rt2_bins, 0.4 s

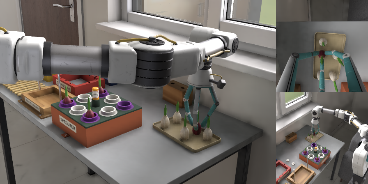R 714 -290 41, 0 0 -100, -87 49 0, 24, tips 0 -18 200, 16 9 200, -16 10 200. Base. Camera -128 -1004 605, 59 72 -38, 78 -63 0

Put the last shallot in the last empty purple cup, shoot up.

0 128 129 138 127 127 128 244 128 132 126 122 124 125 134 124 125 128 128 128
